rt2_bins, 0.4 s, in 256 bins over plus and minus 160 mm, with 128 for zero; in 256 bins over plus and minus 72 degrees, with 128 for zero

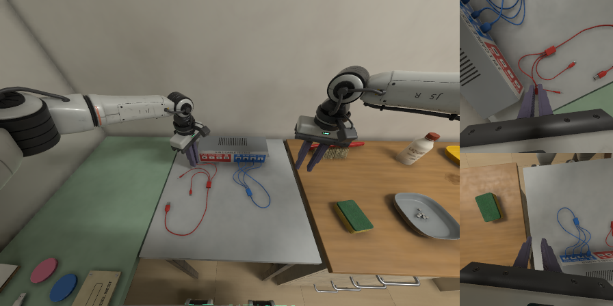R 472 -236 139, 0 0 -100, 26 97 0, 25. L 566 154 44, 1 0 -100, -92 38 0, 9. Base. Head 1 46. Camera 151 1 526, 70 1 -72, 1 -100 0

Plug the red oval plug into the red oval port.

0 128 128 128 128 128 128 205 115 87 131 128 128 51 255 128 128 128 128 128
